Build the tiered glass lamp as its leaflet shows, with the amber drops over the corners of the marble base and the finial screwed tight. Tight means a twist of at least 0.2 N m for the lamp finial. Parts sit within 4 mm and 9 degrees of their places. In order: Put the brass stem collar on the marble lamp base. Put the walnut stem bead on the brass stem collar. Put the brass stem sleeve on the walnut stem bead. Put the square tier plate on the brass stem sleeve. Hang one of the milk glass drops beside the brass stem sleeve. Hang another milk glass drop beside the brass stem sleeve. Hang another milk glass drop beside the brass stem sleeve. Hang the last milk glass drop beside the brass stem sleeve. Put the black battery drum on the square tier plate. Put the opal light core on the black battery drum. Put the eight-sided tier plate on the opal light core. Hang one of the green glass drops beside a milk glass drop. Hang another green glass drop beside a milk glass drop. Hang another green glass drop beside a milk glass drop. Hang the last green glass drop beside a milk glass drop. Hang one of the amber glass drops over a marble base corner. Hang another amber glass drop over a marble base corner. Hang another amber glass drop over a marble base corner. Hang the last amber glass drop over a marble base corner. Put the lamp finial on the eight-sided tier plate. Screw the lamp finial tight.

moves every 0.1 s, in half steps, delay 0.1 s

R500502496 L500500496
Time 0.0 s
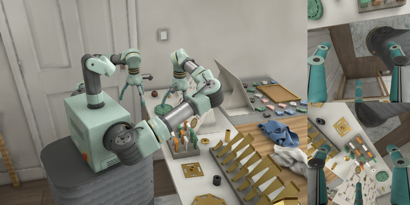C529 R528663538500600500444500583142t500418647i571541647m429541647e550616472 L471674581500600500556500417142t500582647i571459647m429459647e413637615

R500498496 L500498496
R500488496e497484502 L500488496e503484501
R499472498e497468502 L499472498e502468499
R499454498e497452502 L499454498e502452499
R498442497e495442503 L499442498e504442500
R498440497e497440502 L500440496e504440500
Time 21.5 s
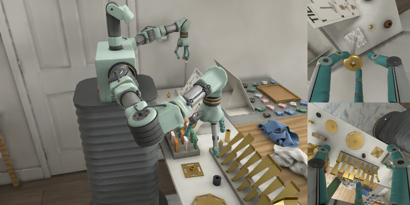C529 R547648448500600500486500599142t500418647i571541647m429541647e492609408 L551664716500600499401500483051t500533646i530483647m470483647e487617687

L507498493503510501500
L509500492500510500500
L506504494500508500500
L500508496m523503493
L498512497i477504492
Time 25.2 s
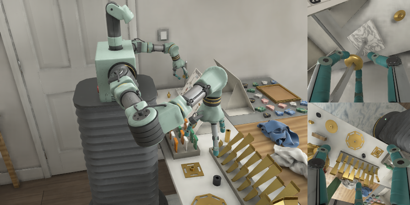C529 R547648448500600500486500599142t500418647i571541647m429541647e492609408 L552706715537593504408538490051t500533646i530484647m471483646e465639690

L499590498
L497588499t500503500i473502490m525501491
L497574499t500507500i477500492m520498493
L497554499i478499492
L499532498i479499492m519498493
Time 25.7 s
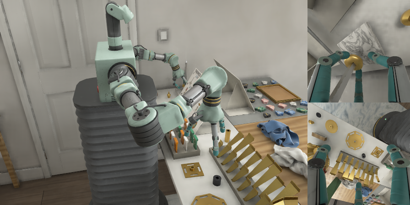C529 R547648448500600500486500599142t500418647i571541647m429541647e492609408 L552725715537593504408537490056t500539647i529483646m470482646e468649686

Li480499493m518498494
Li481499493
Li482499494m517498495
Li483498495m516498496
Li484498495
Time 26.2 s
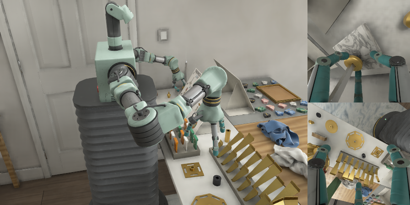C529 R547648448500600500486500599142t500418647i571541647m429541647e492609408 L552727715537593504408538490057t500540646i529481645m470481645e469650685

Li485498496m515499497
Li486498497m514499497
Lt500502500i488498497m512498497
Li490497498m510498498
Li491497498m509498498
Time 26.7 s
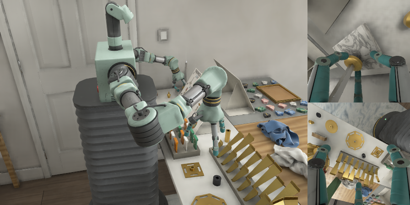C529 R547648448500600500486500599142t500418647i571541647m429541647e492609408 L552727715537593504408538490059t500541646i530480645m470480646e469650685

Li492497498m508498498
Lt500502500i493497499m507498499
Li494497499m506498499
Li495496500m505498500
Li496496500m504499499
Li498497500m497501500
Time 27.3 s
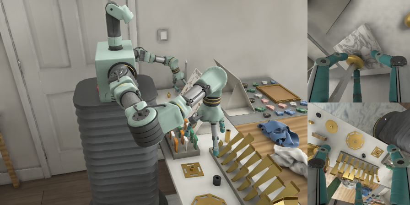C529 R547648448500600500486500599142t500418647i571541647m429541647e492609408 L552727715538593504408538490059t500542646i526476645m473477645e469650685

Li507502501m492502501
Lt500499500i509503501m491501501
Li508503501
hold
hold
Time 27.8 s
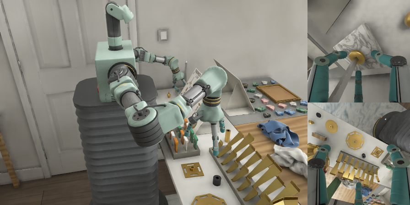C529 R547648448500600500486500599142t500418647i571541647m429541647e492609408 L552727715537593504408538490067t500542646i536479646m464479646e469650685

Li501500500
hold
L499500498
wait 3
L482488497t500499500i498501500m501501500
L464474494t500494499i492505499m507505499
L439454493500504500500t500499500i500501500m500501500
L424440491500508500500i502499500
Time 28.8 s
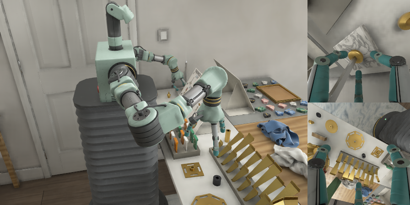C529 R547648448500600500486500599142t500418647i571541647m429541647e492609408 L548723714537593504408538490058t500538646i532482646m468481646e463646688

L422438492499520503500t500503501m497498501
L426442492500532507500
L436450488499542510500
L440452483499546510500
L439458474501546509500
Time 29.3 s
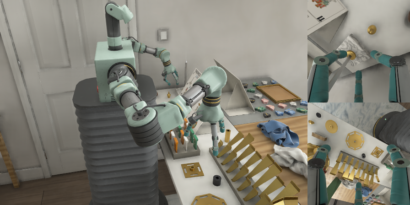C529 R547648448500600500486500599142t500418647i571541647m429541647e492609408 L533711712533594497406533511066t500541647i535479646m465479647e451630693

L438462468500546507500
L433470464501546509500
L431476465501546509500
L428484467503546508500
L426492473504546507500
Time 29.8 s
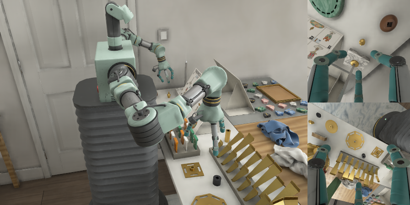C529 R547648448500600500486500599142t500418647i571541647m429541647e492609408 L519704705525596488414528543066t500541647i535479646m465479647e444616694

L423502479504546507500
L423512487504546507500
L425526497504544507500
L430536508504544507500
L440546521506546506500
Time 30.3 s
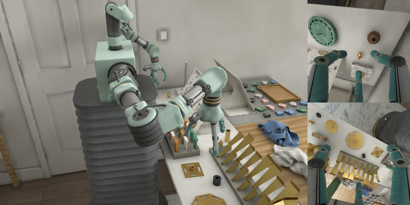C529 R547648448500600500486500599142t500418647i571541647m429541647e492609408 L503707702516598485432522570066t500541647i535479646m465479647e441607694

L448552530506546506500
L458556535508546505500
L466556540508542505500
L477550538508536505500
L482542532507528503500
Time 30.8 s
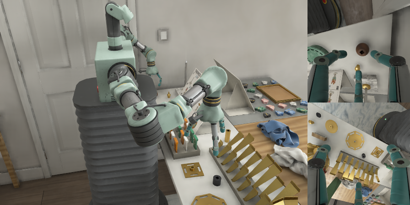C529 R547648448500600500486500599142t500418647i571541647m429541647e492609408 L494719711507599486459516590066t500541647i535479646m465479647e442615694

L489526521504518502500
hold
hold
hold
hold
hold
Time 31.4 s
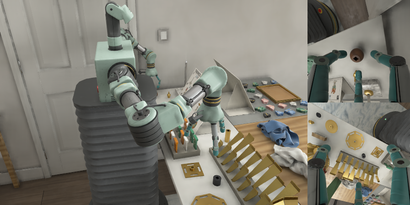C529 R547648448500600500486500599142t500418647i571541647m429541647e492609408 L493721713505599487464514592066t500541647i535479646m465479647e443618694

L504518500
L510538501
L512560500
L507570500502500499500
L502562499
L499548498
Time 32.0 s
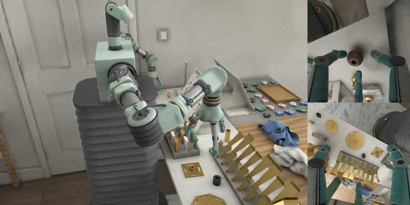C529 R547648448500600500486500599142t500418647i571541647m429541647e492609408 L495731713505599487464514592066t500541647i535479646m465479647e446629693

L499526498
hold
hold
hold
Lt500495500i496502500m504503500
hold
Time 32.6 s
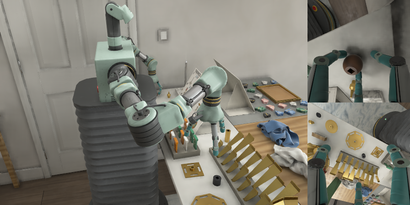C529 R547648448500600500486500599142t500418647i571541647m429541647e492609408 L495735713505599487464514592066t500541647i535479646m465479647e446632693

Lt500494500i496502500m504503500
Lt500495500i496502500m505502500
Lt500496499i495503499m506503499
Lt500489496i484509495m516509494
Lt500481492i474514489m526514488
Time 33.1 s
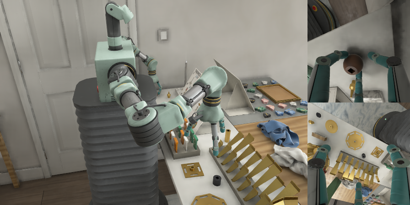C529 R547648448500600500486500599142t500418647i571541647m429541647e492609408 L495735713505599487464514592054t500533646i532482646m469483647e446632693

Lt500485494i475512490m525512489
Lt500509503i498497501m501496501
Lt500513505m500495502
Lt500514505i497496502m501495502
Lt500505502i495496501m503495501
